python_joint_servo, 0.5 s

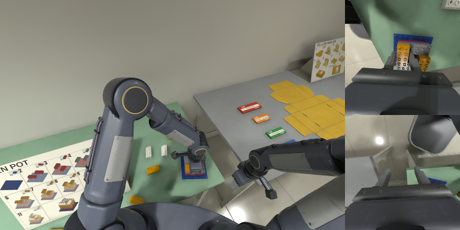R joints 2 18 -11 137 -38 26 -4, 291 -261 95, 0 0 -100, -45 89 1, 66. L joints -30 55 13 108 -43 40 -6, 347 -57 66, 0 0 -100, 99 13 0, 37. Torso joints 507. Base. Camera 51 7 759, 67 7 -74, 10 -99 0
right.servo_j([0.027, 0.314, -0.200, 2.393, -0.671, 0.457, -0.078])
right.gripper.move(0.066)
left.servo_j([-0.520, 0.952, 0.221, 1.880, -0.745, 0.696, -0.102])
left.gripper.move(0.037)
torso.move(0.507)
base.move(0.000, 0.000, 0.000)

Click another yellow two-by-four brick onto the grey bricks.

right.servo_j([0.026, 0.314, -0.201, 2.393, -0.672, 0.457, -0.076])
left.servo_j([-0.497, 0.875, 0.244, 1.909, -0.712, 0.740, -0.126])
left.gripper.move(0.066)
